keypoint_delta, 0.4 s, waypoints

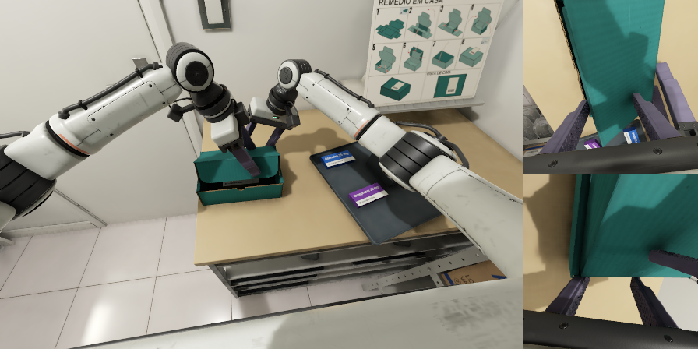R -23 456 465, -38 92 2, -91 -37 -16, 70. L -24 385 354, 35 93 10, -16 -5 99, 77. Base. Head -8 52. Camera 1352, 0 79 62, 100 0 0

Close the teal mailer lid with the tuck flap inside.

R500501500500500499500500500 L501519486494491515498505526 E499500
